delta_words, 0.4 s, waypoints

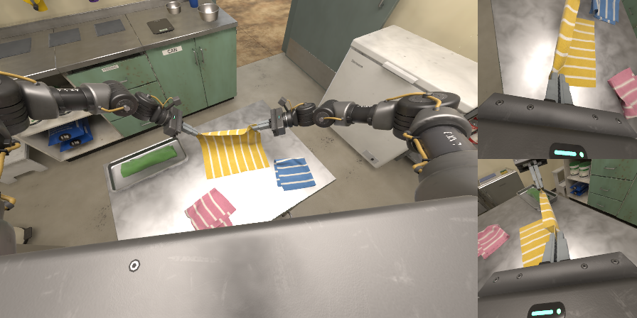R 76 561 481, -91 40 4, 5 0 100, 2. L -185 561 450, 66 75 7, 12 -1 -99, 2. Base. Head -7 60. Camera 1534, 1 87 50, 100 -1 0

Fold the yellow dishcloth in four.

R right 1 near 1 tipaway 0 close 1 L up 1 near 1 tipaway 0 close 1 B500500500
